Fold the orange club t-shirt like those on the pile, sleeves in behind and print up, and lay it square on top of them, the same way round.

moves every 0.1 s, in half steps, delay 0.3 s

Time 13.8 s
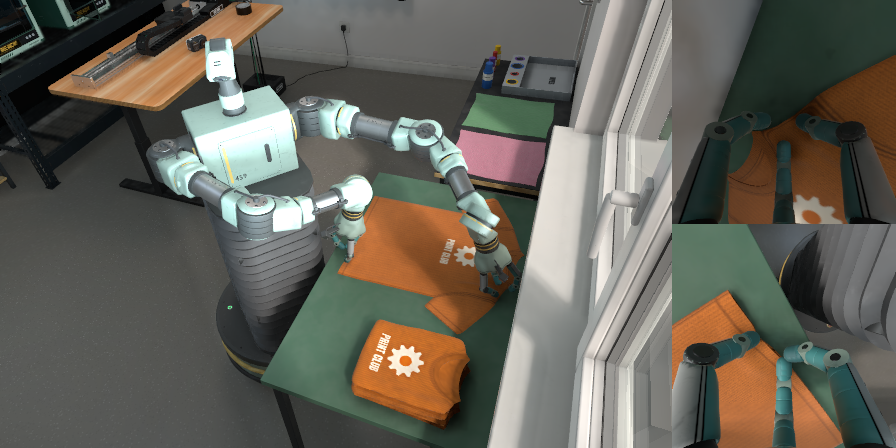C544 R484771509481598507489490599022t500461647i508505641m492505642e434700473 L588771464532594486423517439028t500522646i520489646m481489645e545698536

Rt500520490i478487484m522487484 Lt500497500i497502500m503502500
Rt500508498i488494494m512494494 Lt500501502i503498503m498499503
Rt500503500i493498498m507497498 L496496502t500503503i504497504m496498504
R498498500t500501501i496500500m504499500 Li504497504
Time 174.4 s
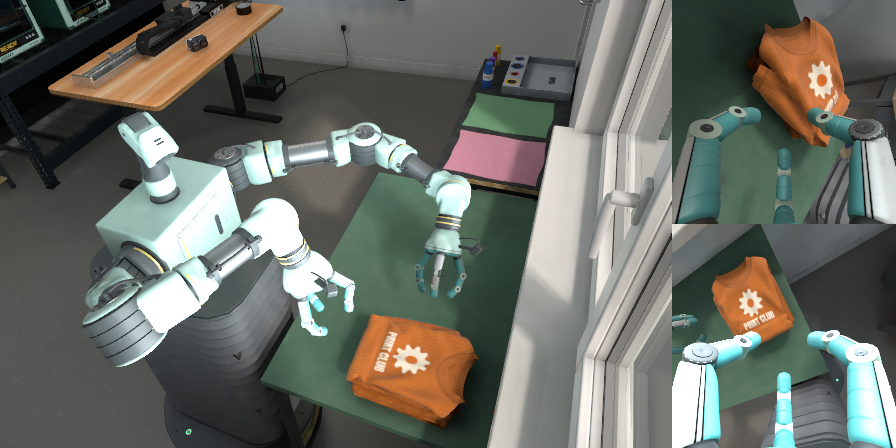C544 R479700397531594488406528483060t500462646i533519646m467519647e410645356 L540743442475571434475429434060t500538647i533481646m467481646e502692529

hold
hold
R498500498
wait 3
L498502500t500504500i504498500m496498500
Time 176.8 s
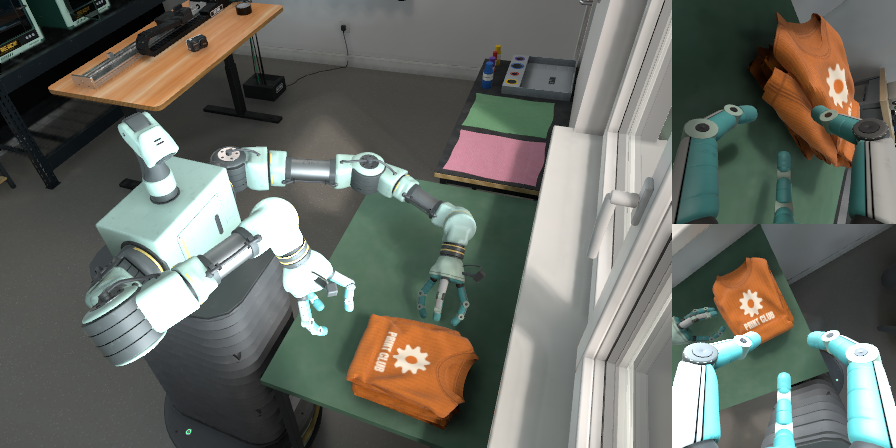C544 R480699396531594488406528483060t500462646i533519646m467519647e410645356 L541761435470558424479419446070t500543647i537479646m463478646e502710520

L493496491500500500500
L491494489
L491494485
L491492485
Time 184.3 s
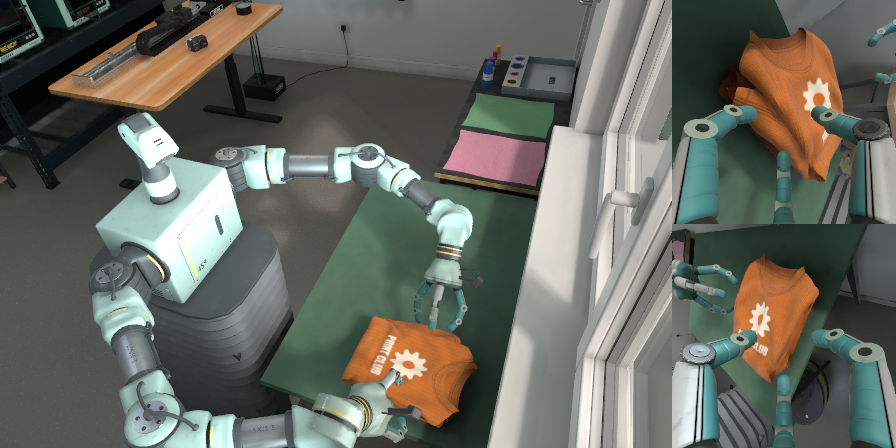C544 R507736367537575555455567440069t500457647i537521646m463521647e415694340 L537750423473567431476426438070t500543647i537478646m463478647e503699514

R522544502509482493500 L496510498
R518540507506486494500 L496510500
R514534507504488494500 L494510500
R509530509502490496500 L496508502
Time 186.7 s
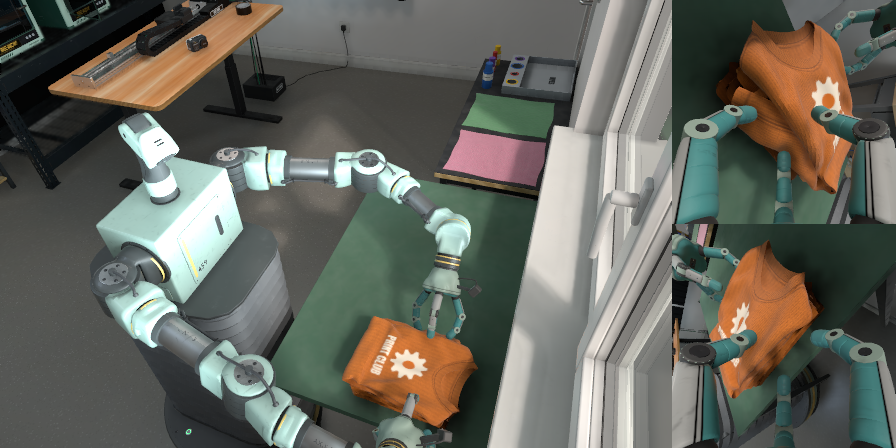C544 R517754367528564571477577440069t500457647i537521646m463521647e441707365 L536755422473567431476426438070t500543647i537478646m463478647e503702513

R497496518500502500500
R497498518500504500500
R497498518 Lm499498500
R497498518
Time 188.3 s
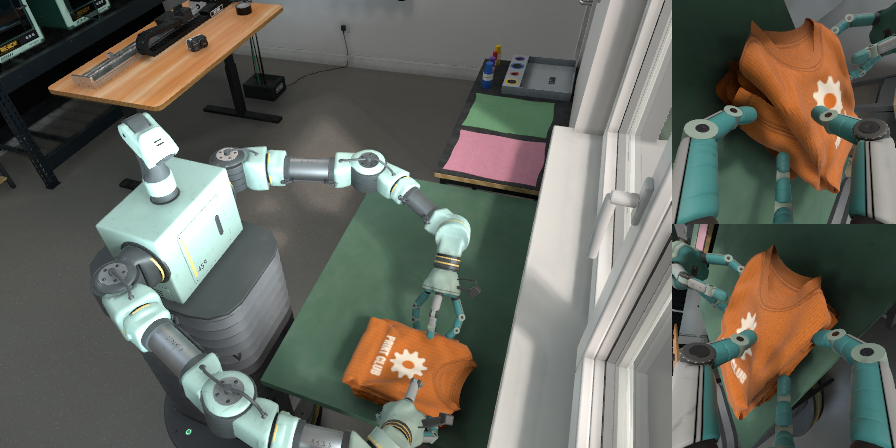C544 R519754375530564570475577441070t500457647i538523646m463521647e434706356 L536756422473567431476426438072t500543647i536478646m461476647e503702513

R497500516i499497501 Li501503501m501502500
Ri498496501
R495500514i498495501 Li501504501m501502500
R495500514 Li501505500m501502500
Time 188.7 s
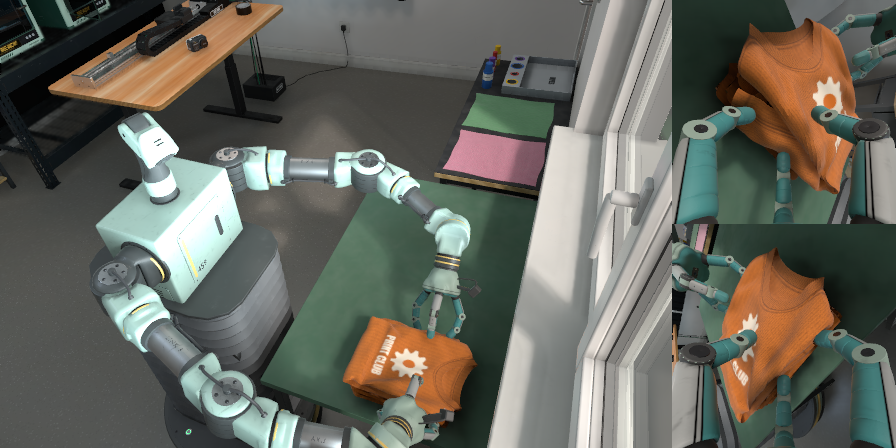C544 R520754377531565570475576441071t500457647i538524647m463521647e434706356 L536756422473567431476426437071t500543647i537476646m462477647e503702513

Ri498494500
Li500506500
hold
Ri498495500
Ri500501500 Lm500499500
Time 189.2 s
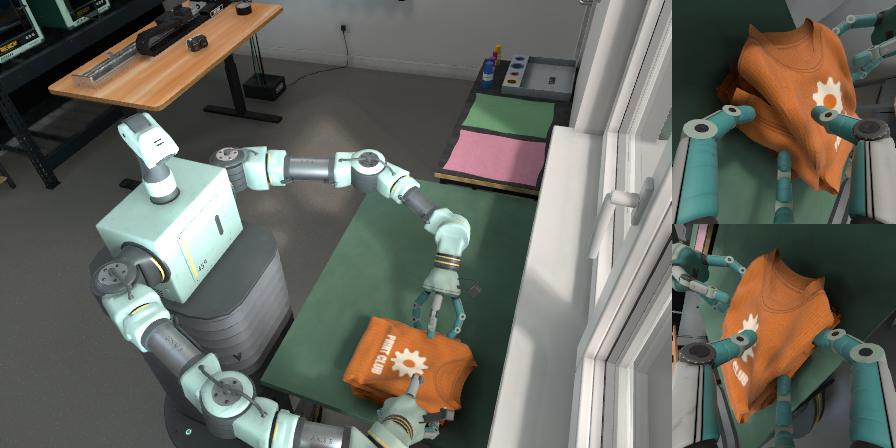C544 R520754377531565570474576441070t500457647i538522647m463521647e434706356 L536756422474567431476426437071t500543647i538477647m463479647e503702513

Ri500503500m499501500
Ri501503500 Li499501500
L496498500
Rm499502500 Li498500500
Ri501502500
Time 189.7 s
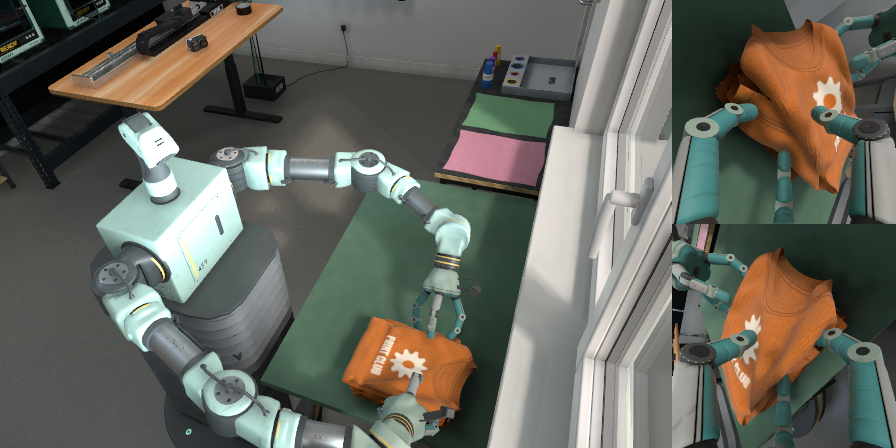C544 R520754378530564571475577441069t500457647i537520647m463521646e435706356 L536756422473567431476426438070t500543647i539481647m463479647e503702513

R494498500 L496498502i498499500m499500500
R494498498 L498498504
R492498493 L499496508i498498500
R491498491 L499494512
R489498487 L501492514
R487498485 L501488514i500499500
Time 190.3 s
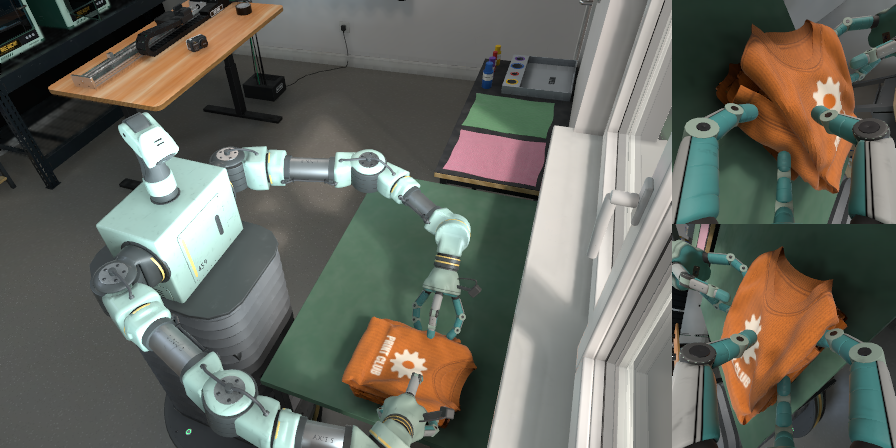C544 R520754378530564571475577441069t500457647i537521647m463521646e435706357 L536756422473567431476426438070t500543647i538480647m463479647e503702513

R487498483i501502500 L503486514
R487498481m500500501 L503484514
R487500483i500500499m500499500 L501482512i501500500
R487502487i500499500 L499482510
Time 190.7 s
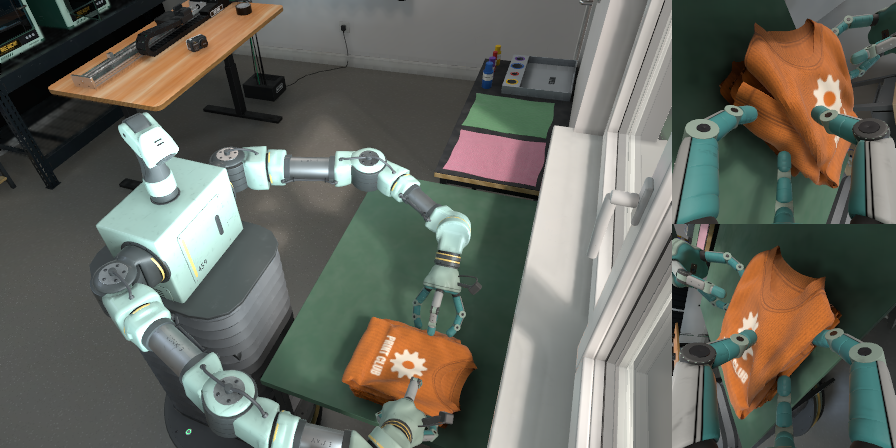C544 R519754375530564571475577441070t500457647i537522647m463522646e434706356 L537755424473567431476426438070t500543647i536478647m463479647e503702515

R489506491 L497482508
R489508491 L498482506
R490510495 L498480504
R492510499 L498482502
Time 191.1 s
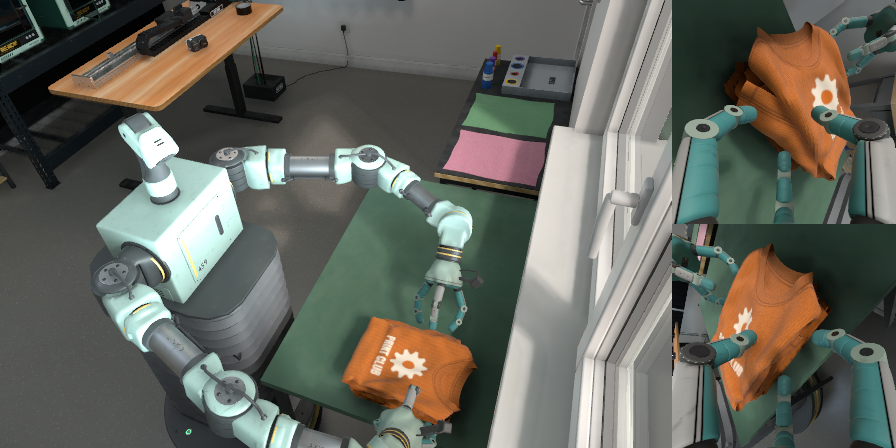C544 R517755371530564571475577441070t500457647i538522646m463521647e434707357 L538752426473567431476426438070t500543647i537478647m463479647e503700516

R494508502 L496484500
R494506504
L496492500
hold
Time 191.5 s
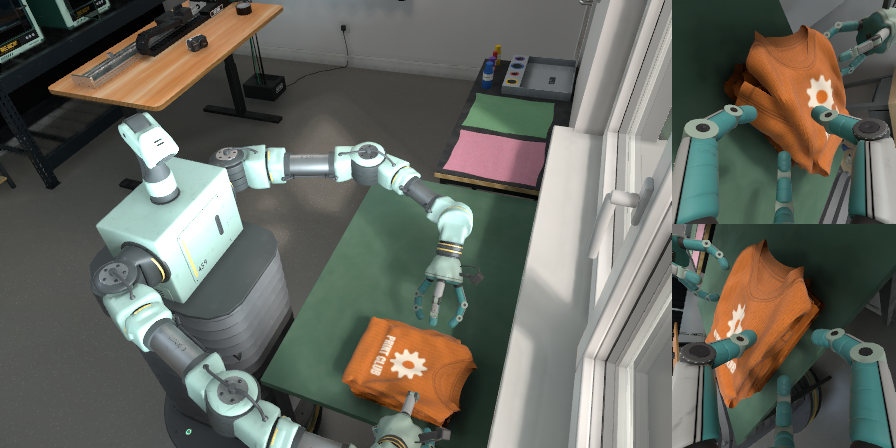C544 R517757370530564571475577441070t500457647i538521647m463521646e435708357 L538750426473567431476426438070t500543647i537478647m463479647e503699516

hold
hold
hold
hold
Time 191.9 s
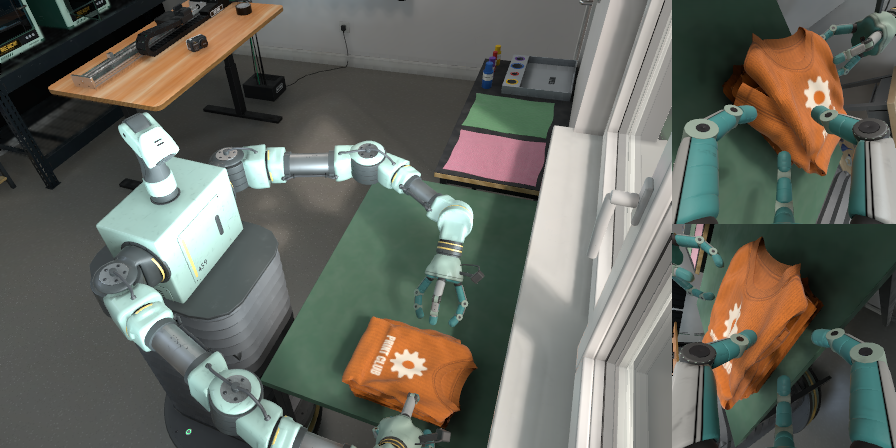C544 R517758370530564571475577441070t500457647i538521647m463521646e436709358 L538749426473567431476426438070t500543647i537478647m463479647e503698516

hold
R493496508
R495496510
R495496512
R497496514500498500500
R497496514
R497496514
R497496516
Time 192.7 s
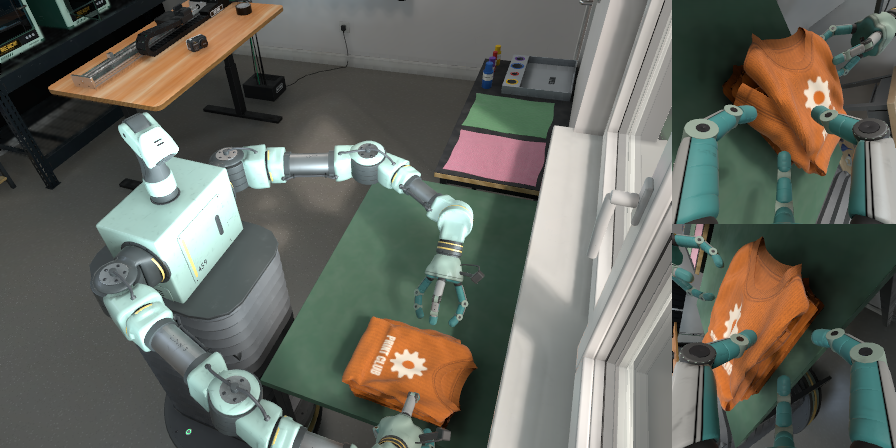C544 R517758370530564571475577441070t500457647i538521647m463521646e436709358 L538749426473567431476426438070t500543647i537478647m463479647e503698516

R497496516
R497496514
R497496514500498500500
R497496514
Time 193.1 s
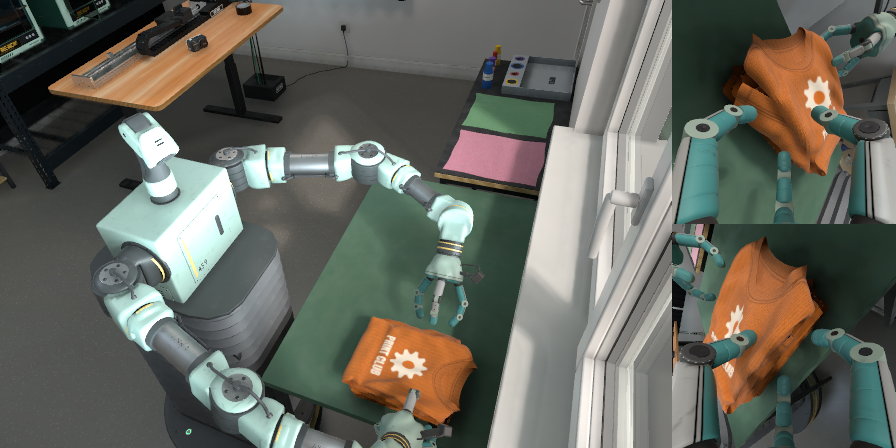C544 R518758372529564571475577441070t500457647i538521647m463521646e436709359 L538749426473567431476426438070t500543647i537478647m463479647e503698516

R497496516
R497496514i499500500
R497496514
R497496514
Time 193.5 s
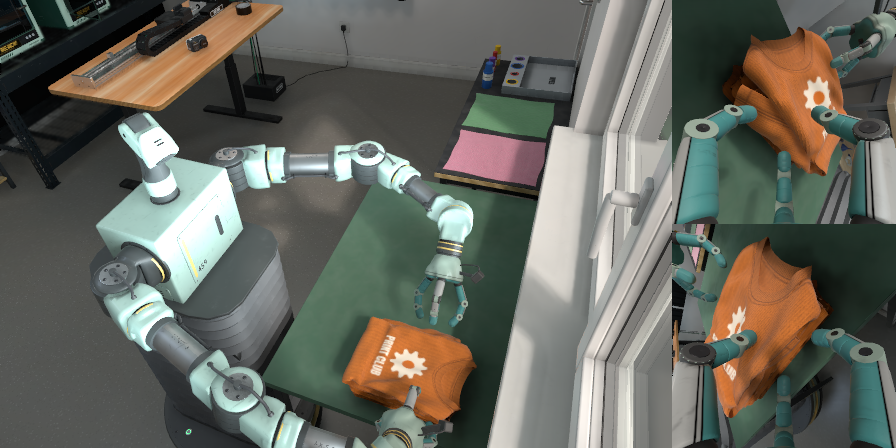C544 R518758374528564571476577441070t500457647i538522647m463521646e437709360 L538749426473567431476426438070t500543647i537478647m463479647e503698516

R497496512500498500500
R495496510
hold
hold
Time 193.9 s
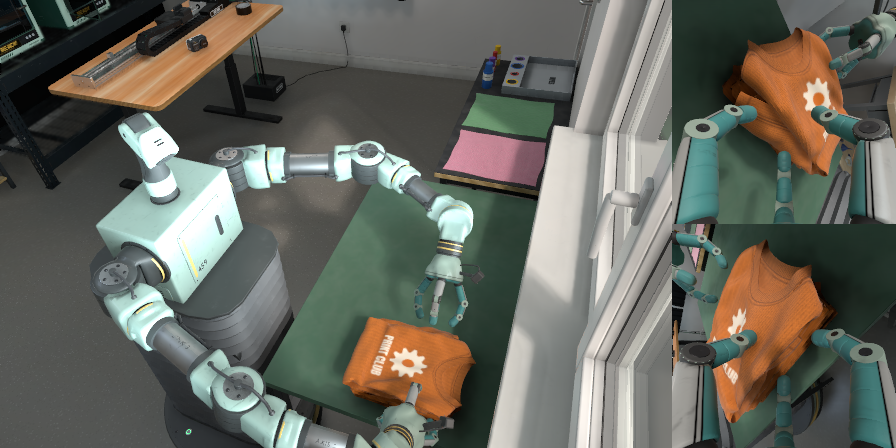C544 R519758376528564571476577441070t500457647i537522647m463521646e437708360 L538749426473567431476426438070t500543647i537478647m463479647e503698516

Ri500499500
hold
hold
hold
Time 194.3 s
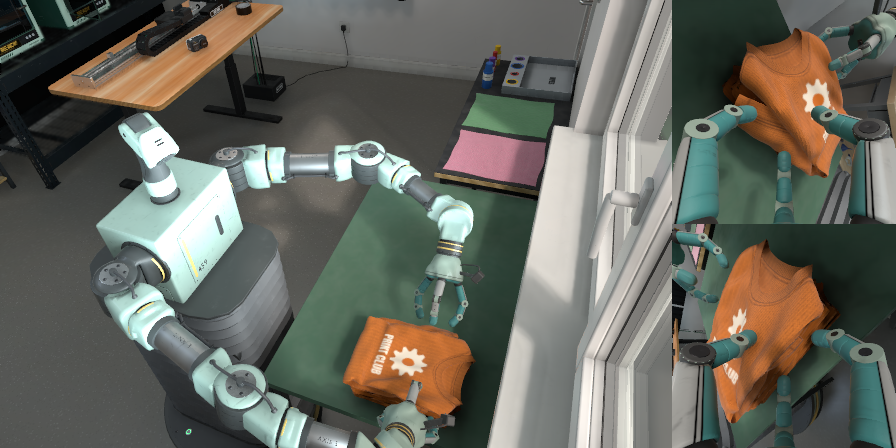C544 R519758376528564572476577440070t500457647i537522647m463522646e438708361 L538749426473567431476426438070t500543647i537478647m463479647e503698516

L496500502
L496502502498500502500
L494504500496500502500
L492506497494500502500
L492508497494500502500
L492508497494500502500
L494508496494500502500
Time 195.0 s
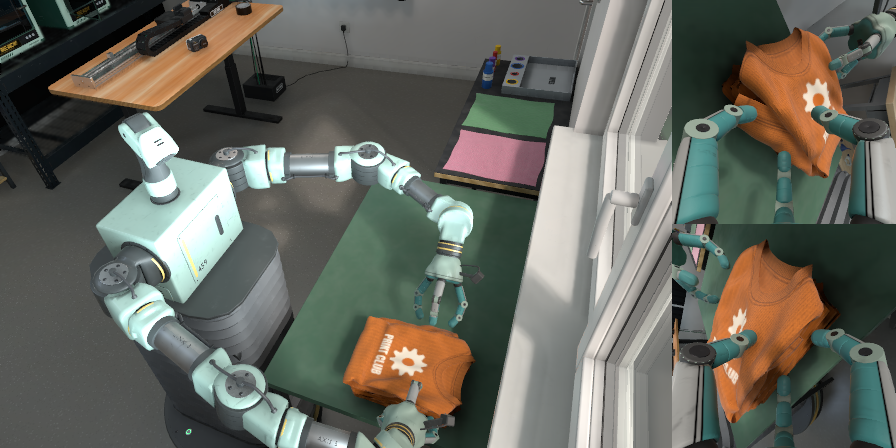C544 R519758376528564572476577440070t500457647i537522647m463521646e438708361 L538749426473566430476425439070t500543647i537478647m463479647e503699516

L494510496494500502500
L494510496496500502500
L494508496496500502500
L494506496
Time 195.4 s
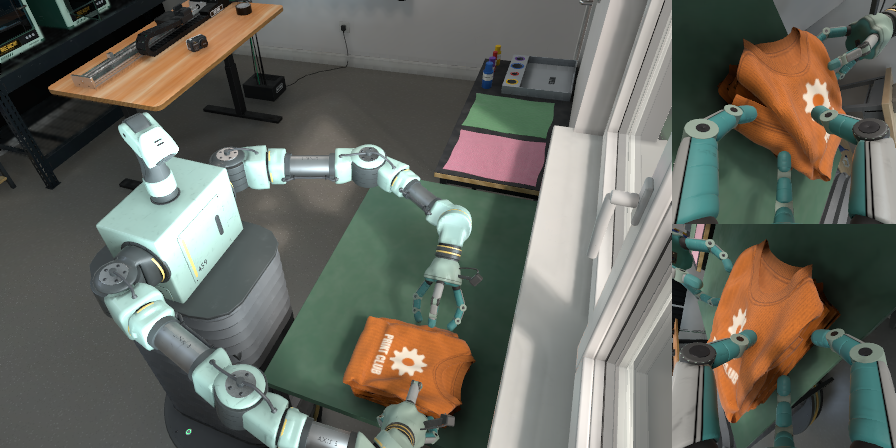C544 R519758376528564571476577440070t500457647i537522647m463521646e438708361 L537751425472563428477422441070t500543647i537478647m463479647e503702517

L494504498
L496500500498500500500
L496498500
hold
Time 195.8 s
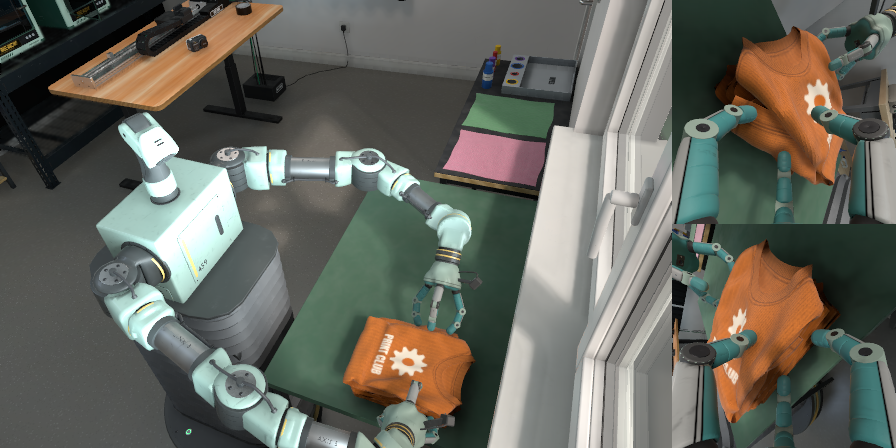C544 R519758376528564571476577440070t500457647i537522647m463521646e438708361 L536753424471561426478421443070t500543647i537478647m463479647e503704516

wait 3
Ri499499500 L494498498
L494498496
L492498493
L493498491
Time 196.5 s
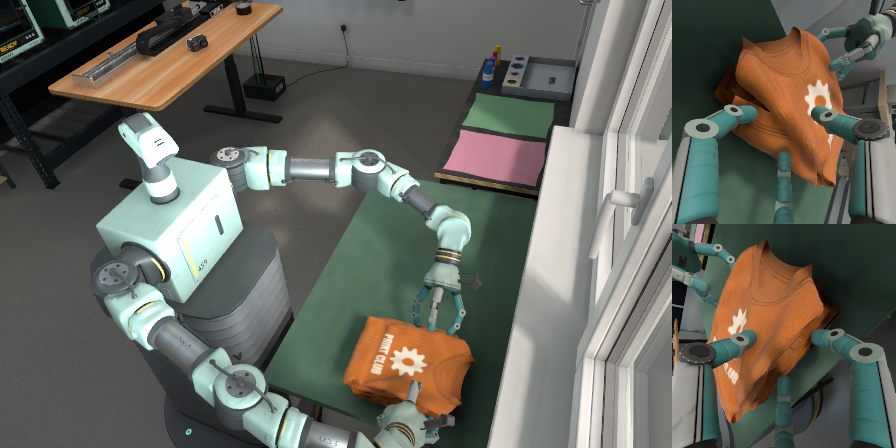C544 R519758376528564571476577440070t500457647i537522647m463521646e438708361 L536754424471560425478420444070t500543647i537479647m463479647e503705516

L491498489
L489498487
Ri500498500 L489498487i501502500
L487500485
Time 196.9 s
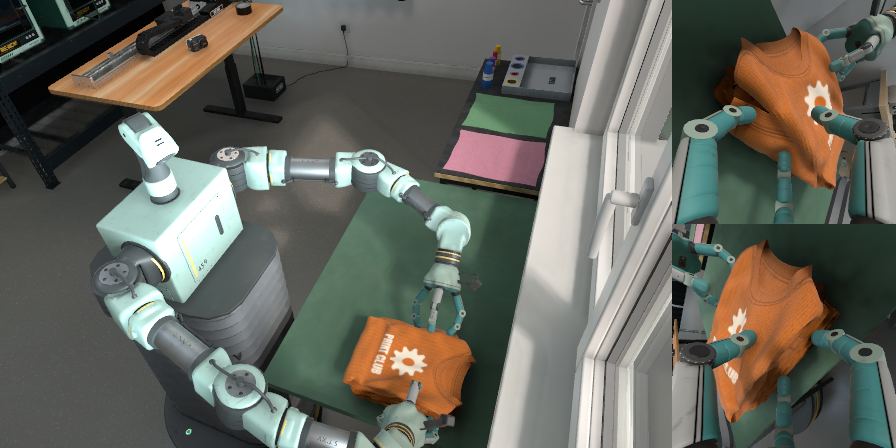C544 R519758376528564571476577440070t500457647i537522647m462522646e438708361 L536754423472560425478420444070t500543647i537477646m463479647e503705516

Ri501497500 L487500485i501504501
L487500483
Ri501496500m501499501 L487500483m500501500
L487502483i500505501
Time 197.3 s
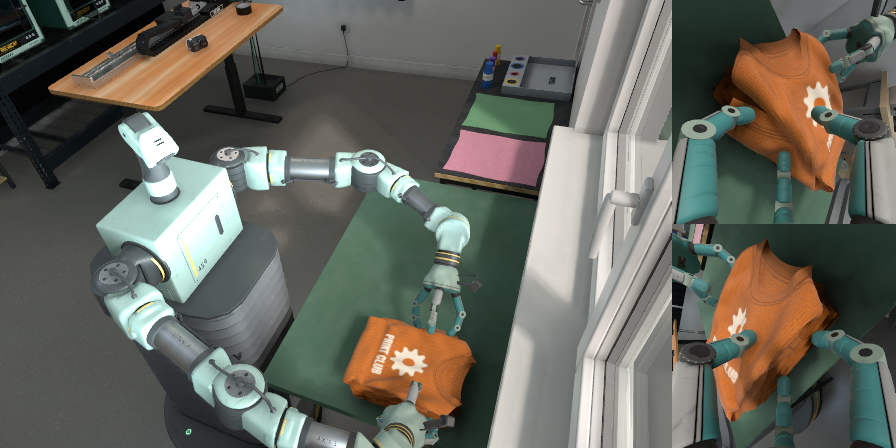C544 R519758376528565571476576440070t500457647i536523646m462522646e438708360 L536754422472561425478420443071t500543647i537476646m463478647e503705516

Li500506501
Ri501495500m501498500 L485502485
Ri501494501m501497500 Li500506501m500503500
R497500514502498498500 L485500487i500506501
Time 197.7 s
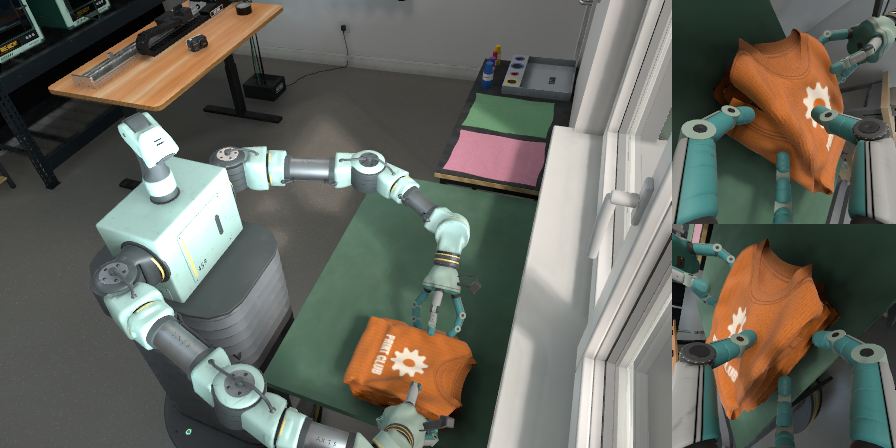C544 R519758375528565571475576440071t500457647i537523646m463523647e438708360 L536754421473561426478421443071t500543647i537477646m463476646e503704515

Li500507501m500504500
Ri502493501m501497500 Lm500504501
Lm500504501
Rm502497500 Li501507502
Ri502493500
Rm500496500 Lm500506501
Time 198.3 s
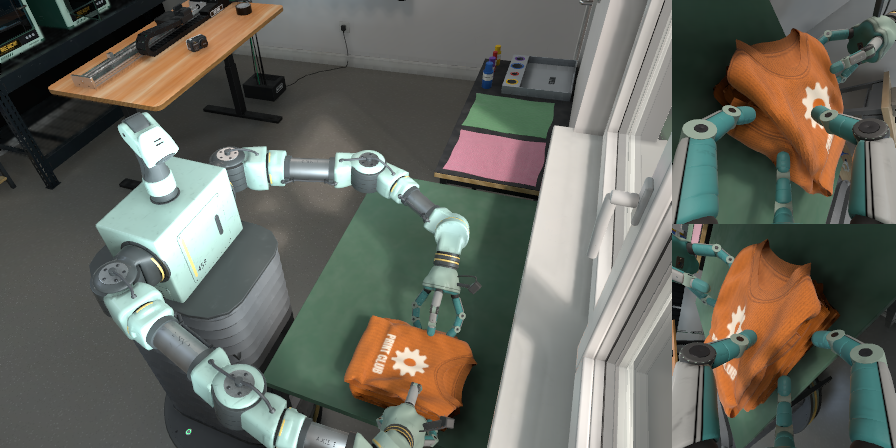C544 R519758375528565570476576440070t500457647i536523646m462522647e438708360 L536754421473561426478421443071t500543647i537477646m463478646e503704515

Ri499494499m499496500 Li500499500
Li500498500m501507501
Rm498495501 Li501497499m501508500
Ri497495500m497495501 Li501496499
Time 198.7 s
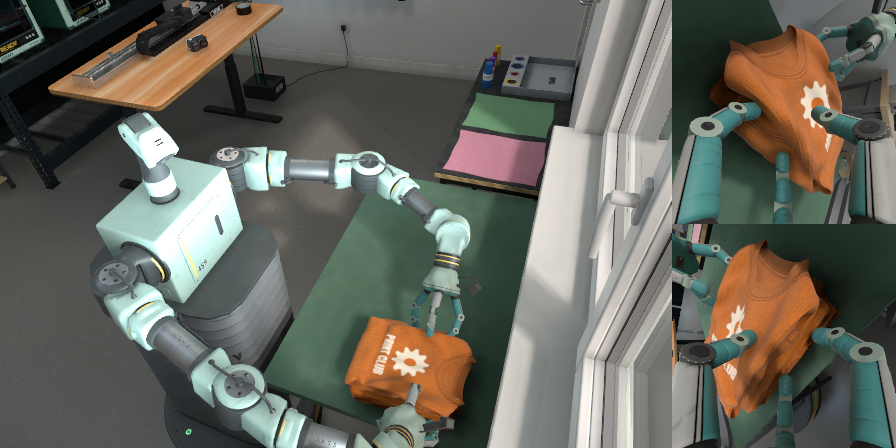C544 R519758375528565571476576440070t500457647i539521647m465523646e438708360 L535754421471561426478421443070t500543647i537484648m462476647e503704514

Lm502508500
Rm496495501 Li501496500
R497496518i496495499 Li501496500m502508500
Rm496495501 Li502495500
Ri495495499m495494501
Li502496501
Rm498497500 Li502496501
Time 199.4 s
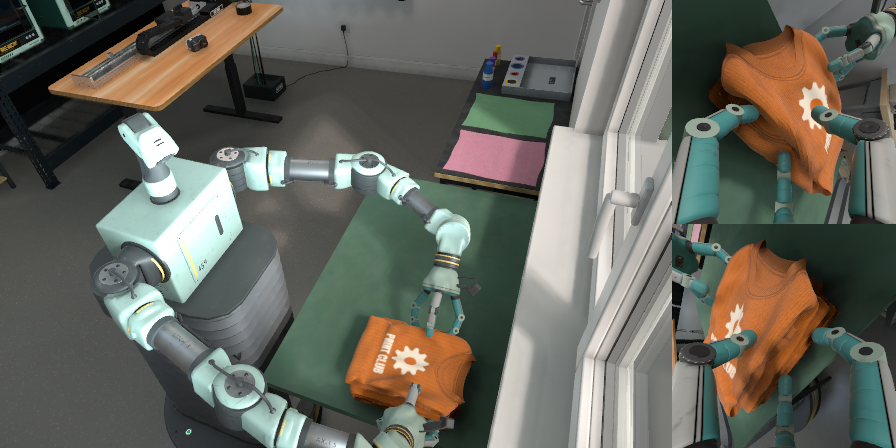C544 R519758375528565571476576439070t500457647i538521647m464522647e437708360 L535753420471561426477421444069t500543647i537480646m462481646e503704514

Ri499497500m499498500 Lm500499501
Ri500498500m500499500 L496502500500500502500m500497501
Rm501499499 Li502495502m499496501
Ri501498500m501500499 Lm499496500
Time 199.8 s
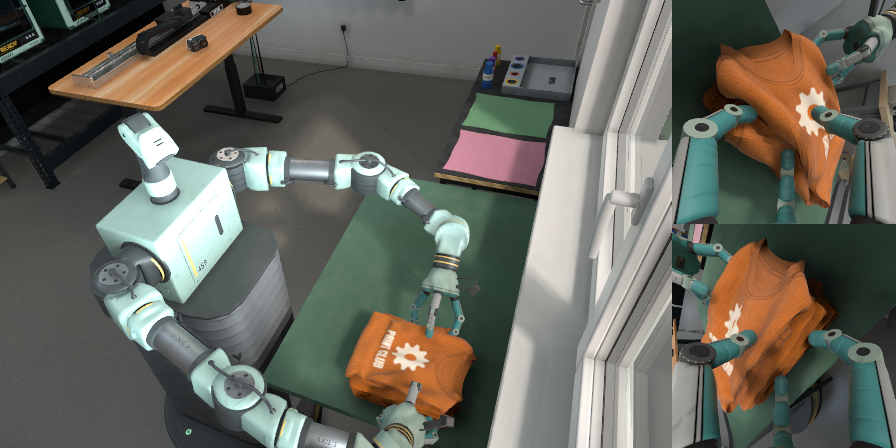C544 R519758376528565571476576440069t500457647i535520646m460519647e437708360 L535753419472560425477420444067t500543647i537479646m464485646e503705514

Ri501498500m502500499 Lm499496500
Ri501498500 Lm498496500
Ri501498500m502500500 Lm498496500
Ri501498500m502500500
Li501495500
Lm498497500
Ri501497501 Lm497497500
hold
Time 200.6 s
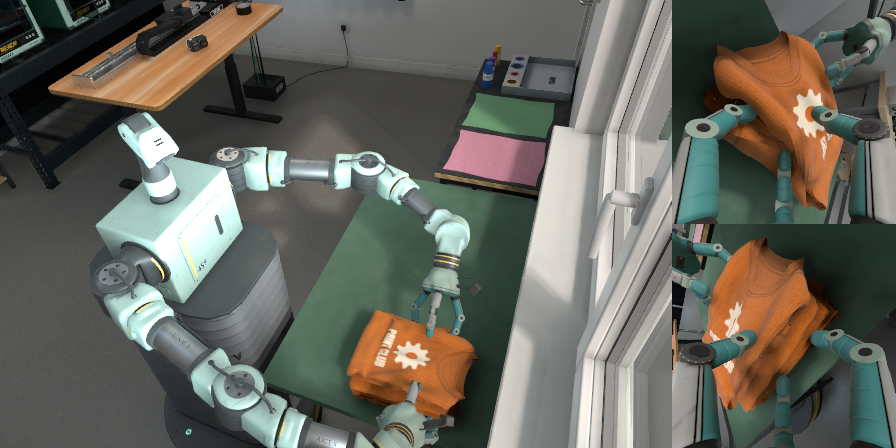C544 R519758376528564571476576440070t500457647i537522646m462521646e437708360 L535753420472560425478420444069t500543647i538479647m464479646e503705514

Ri502497501m502500500 Lm497497501
Ri502497500
Rm501500500 L494506502
Rm499500500 L494506504i501497501
L495506508
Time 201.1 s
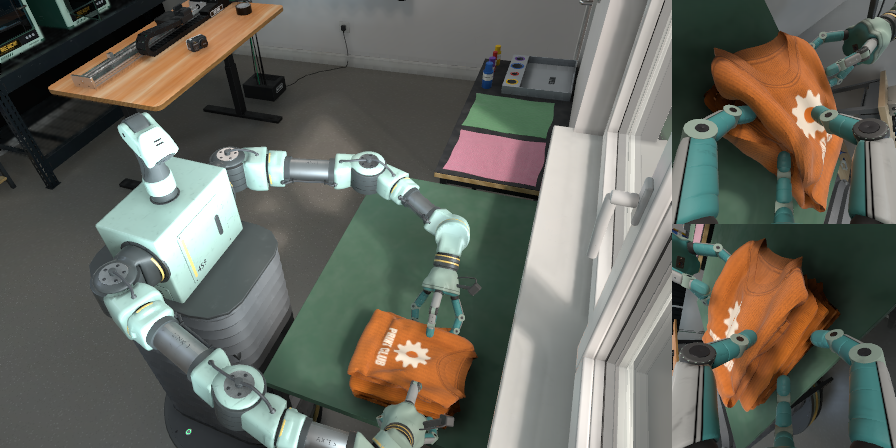C544 R519758376528564571476576440069t500457647i537522647m463521646e437708360 L535753420472560425478420444070t500543647i537478646m463479646e503705514

L497504510
L499502512
Ri502497500 L501500514m498497501
L501498514
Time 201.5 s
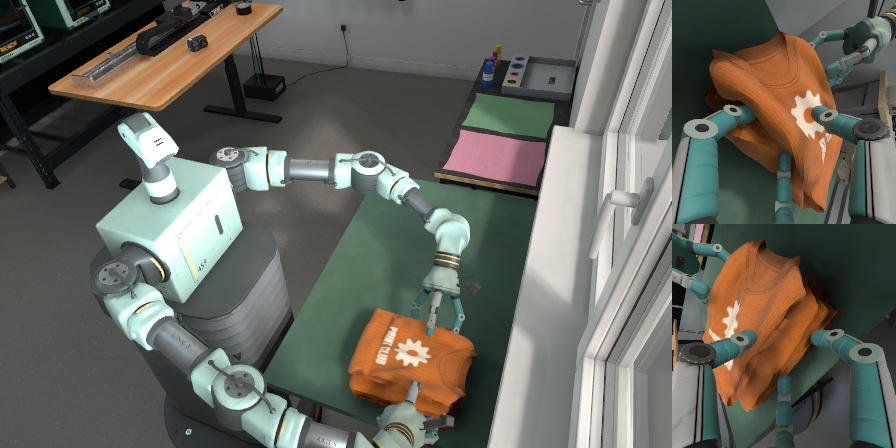C544 R519758376528564571476576440069t500457647i537522647m463522646e437708360 L535753420471560425478420444070t500543647i537478647m463479646e503705514

L499496512
hold
hold
Ri499499500 Li501498500
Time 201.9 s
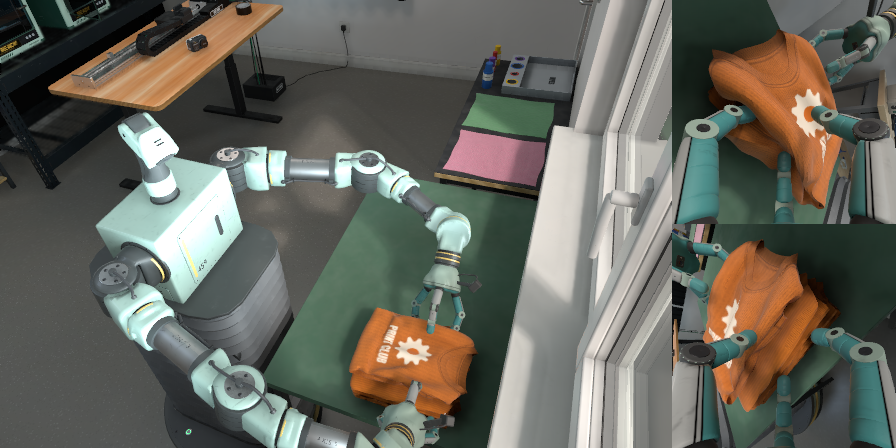C544 R519758376528564571476577440070t500457647i539520647m463521646e438708360 L536753422471560425478420444071t500543647i537478647m462478647e503705515

Lm501501499
Ri498499500 Lm501502499
hold
Ri498499500 Li501501500
Rt500502500i497499500m501499500
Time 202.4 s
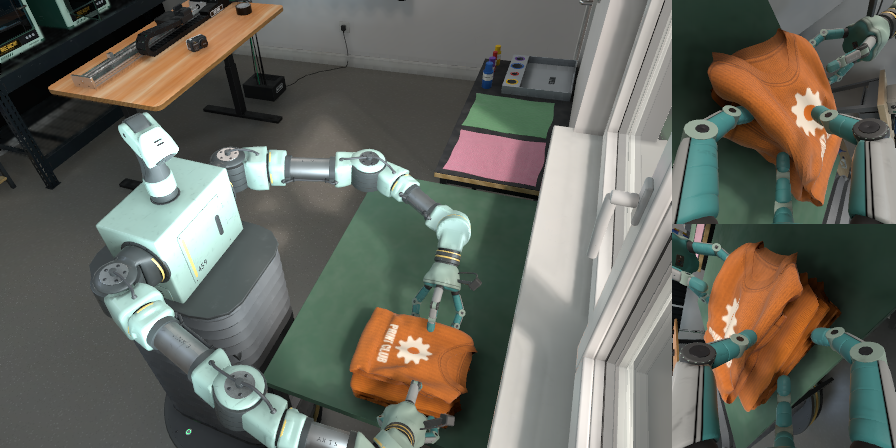C544 R519758376528564571476577440070t500457647i539521647m463522646e438708360 L536753423471560426478420444072t500543647i538476647m462476647e503704516

R494496504t500505500i495498500m504498500 Li500502499
R492494501498500500500t500505500i495498500 Li500502499
R490490501t500505500i495498500m504497500 Li500502500
R490488499496500502500i495498500m504497500 Li500502500
R488484497494500502500t500503499i497498499
R488480497492500503500t500507498i493496498m507496498
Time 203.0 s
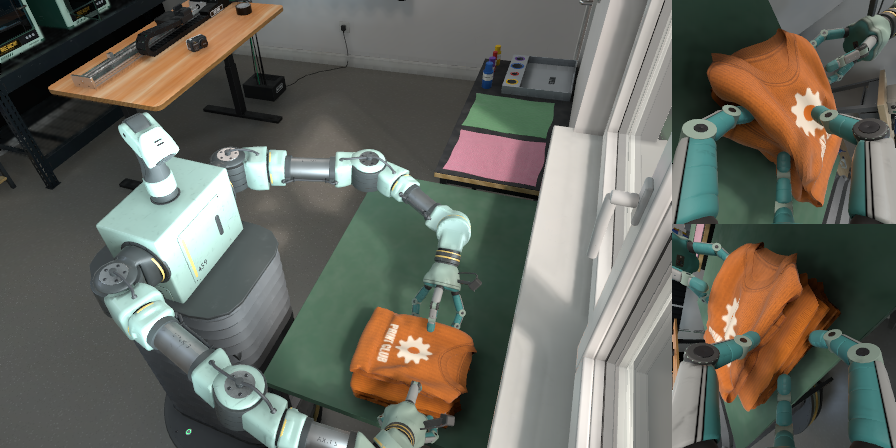C544 R519758376528565571476576440063t500462647i535520647m465520647e438708360 L536753423471560426478420444071t500543647i538477646m462478646e503704516

R488478501488500503500t500501500i499499500m501499500
R490476505483500507500t500498501
R491474509479500509500
R491474513477500508500
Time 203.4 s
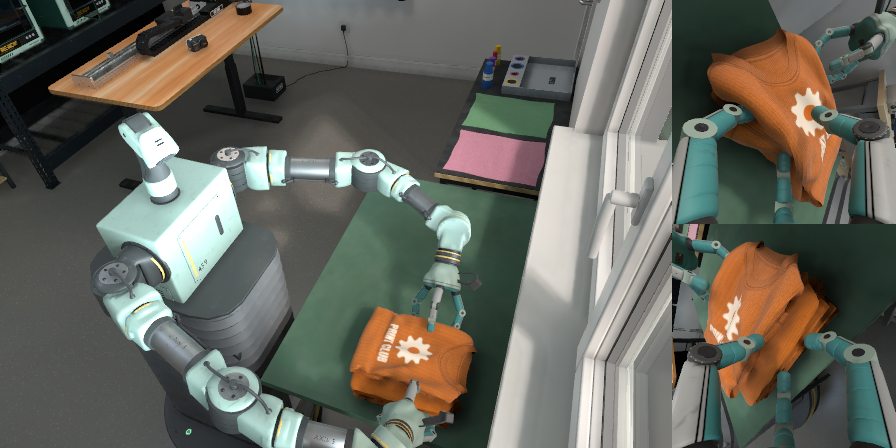C544 R518755375527568569475574437050t500468646i529517646m471517646e436706358 L536753423471560426478420444071t500543647i538479646m462478646e503704516

R493474516475500508500
R491478519475500508500 Li499501501
R492478522473500510500
R492482524473500510500
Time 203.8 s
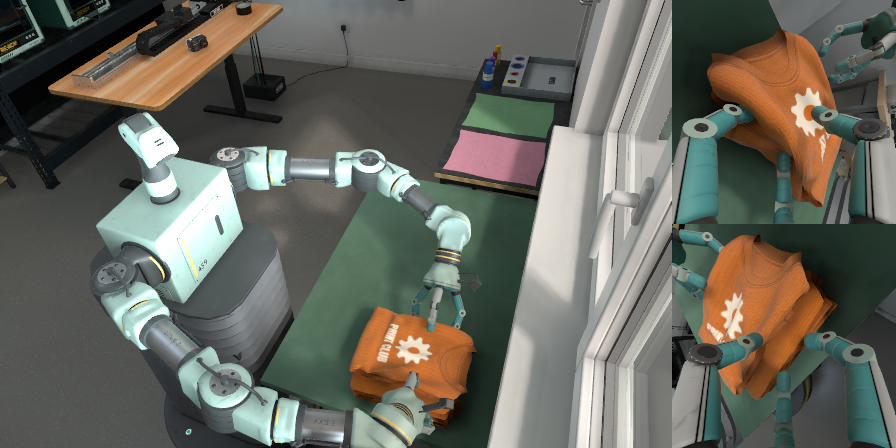C544 R517752376523577560472564428054t500464647i530517647m469517646e434700356 L536753423471560426478420444071t500543647i538479646m462478646e503704516

R494484526471500512500
R492488528469500512500
R492492528469500512500
R492496526469500512500
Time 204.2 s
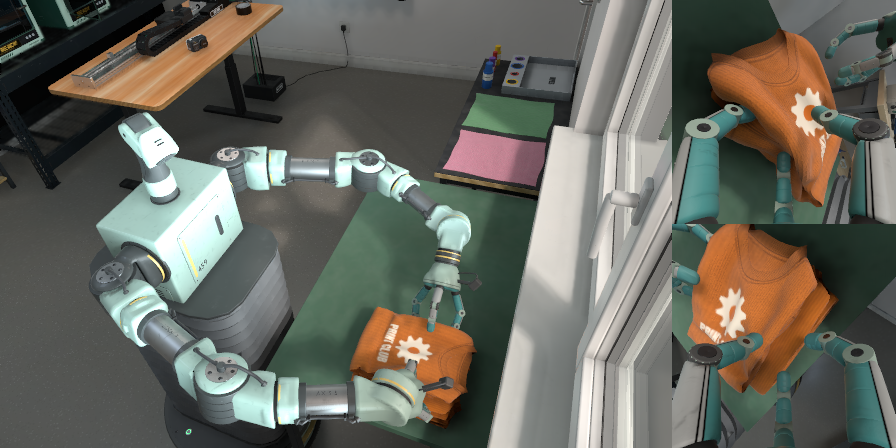C544 R516749379518587546468550419054t500464647i530517647m469517646e435692356 L536753423471560426478420444070t500543647i537479647m462478646e503704516

R492502526471500510500 Li499500499
R492504526473500510500
R492508524477500508500
R492512522479500509500 Li500499500
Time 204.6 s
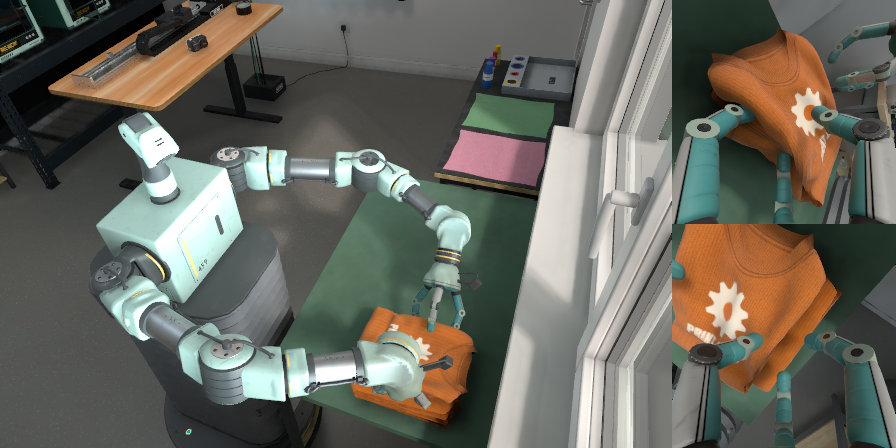C544 R516748383511595528465531411054t500464647i530517647m469517646e438685361 L536753423471560426478420444070t500543647i537479647m462478646e503704516

R495514516481500507500
R495514514483500507500 Li501499500
R495516510
R496518506494500502500
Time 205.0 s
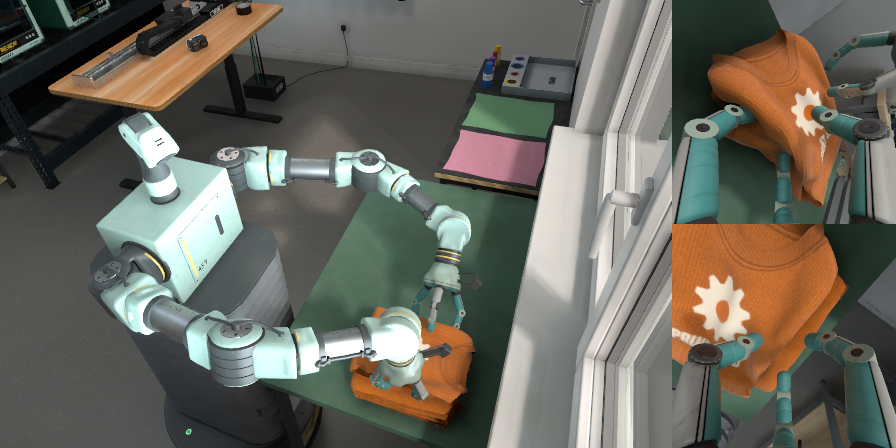C544 R515751387506599514464516408054t500464647i530517647m469517646e441681366 L536753423471560426478420444070t500543647i536479646m462478646e503704516

R498518502
R498514500
R496510500
R496508500
